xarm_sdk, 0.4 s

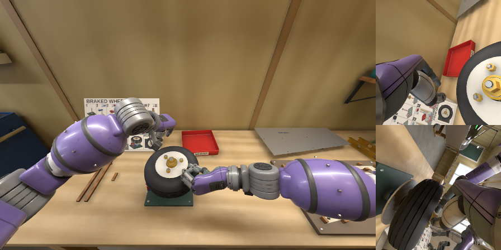R 430 3 993, 76 61 -24, -64 77 -8, 5, tips 15 30 124, 17 57 124, 7 44 74, -10 41 66. L 556 95 1032, 33 23 -92, -76 65 -11, 9, tips 15 -29 124, 15 -64 125, 6 -43 74, -10 -40 66. Base. Head 0 34. Camera 165 0 1357, 82 0 -57, 0 -100 0
right.set_servo_cartesian([429.6, 2.7, 993.0, -161.4, 75.6, -122.3])
right.set_gripper_position(43)
right.move_thumb(15.1, 30.4, 124.2)
right.move_index(16.5, 56.6, 123.7)
right.move_middle(6.6, 43.8, 74.4)
right.move_ring(-10.2, 40.6, 65.7)
left.set_servo_cartesian([555.8, 94.6, 1032.0, -173.3, 22.7, -127.9])
left.set_gripper_position(84)
left.move_thumb(14.9, -29.4, 124.0)
left.move_index(15.3, -64.4, 125.4)
left.move_middle(6.4, -43.3, 74.3)
left.move_ring(-9.8, -40.3, 65.7)
base.move(0.0, 0.0, 0.0)
head.move(0.1, 34.4)

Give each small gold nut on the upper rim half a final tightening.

right.set_servo_cartesian([415.6, 29.9, 991.4, -169.9, 76.5, -148.4])
right.set_gripper_position(73)
right.move_thumb(15.5, 29.7, 124.3)
right.move_index(15.4, 63.6, 125.8)
right.move_ring(-10.2, 40.7, 65.3)
left.set_servo_cartesian([555.6, 94.7, 1031.8, -173.3, 22.7, -127.9])
left.move_thumb(15.1, -29.8, 124.0)
left.move_index(15.2, -64.5, 125.4)
left.move_middle(6.2, -43.3, 73.8)
left.move_ring(-9.8, -40.3, 65.8)
base.move(-0.1, 0.1, 0.0)
